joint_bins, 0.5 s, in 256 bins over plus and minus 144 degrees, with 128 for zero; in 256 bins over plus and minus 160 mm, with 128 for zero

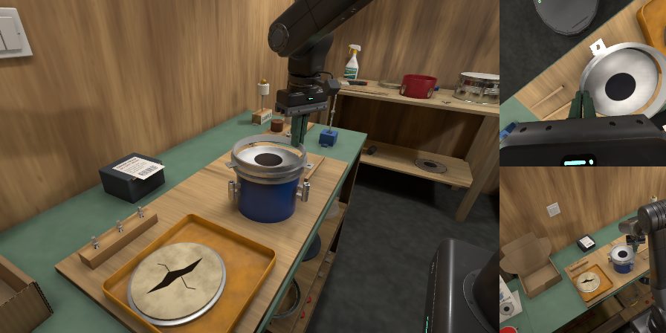R joints 11 33 93 0 54 16, 498 -148 975, 0 0 -100, 44 90 0, 2. Torso joints 482. Base. Camera 269 395 1230, 48 -72 -49, -82 -57 2

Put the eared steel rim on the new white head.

128 129 128 128 126 127 1 128 128 128 128
